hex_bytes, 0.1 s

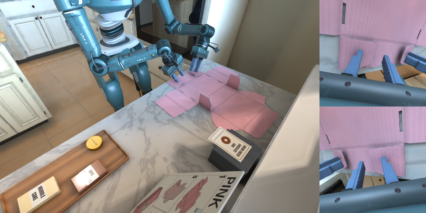R 110 475 727, 43 87 24, -64 48 -60, 36. L 204 476 809, -26 89 -38, -69 -45 -57, 43. Base. Camera 511, 1 69 72, 100 -1 0

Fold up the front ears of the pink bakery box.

8457CE7568137FE802FFF7EE7E07278F1953857991800800800
